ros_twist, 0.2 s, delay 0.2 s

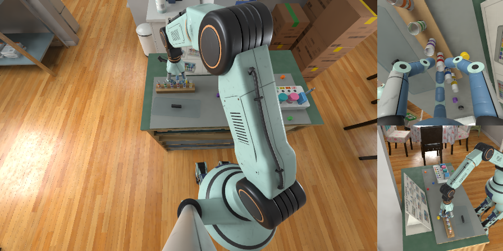R 534 249 910, 0 0 -100, 51 -86 0, 21, tips 0 -19 145, 16 9 145, -16 9 145. Base. Camera 29 208 1493, 36 -2 -93, -4 -100 0

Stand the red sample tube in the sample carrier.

twist: {linear: {x: 0.004, y: 0.000, z: -0.005}, angular: {x: 0.00, y: 0.00, z: 0.00}}
gripper: {position: 0.024}
thumb: {thumb_x: 0.000, thumb_y: -0.033, thumb_z: 0.015}
index: {index_x: 0.038, index_y: 0.022, index_z: 0.021}
middle: {middle_x: -0.038, middle_y: 0.022, middle_z: 0.019}
cmd_vel: {linear: {x: 0.000, y: 0.000}, angular: {z: 0.00}}
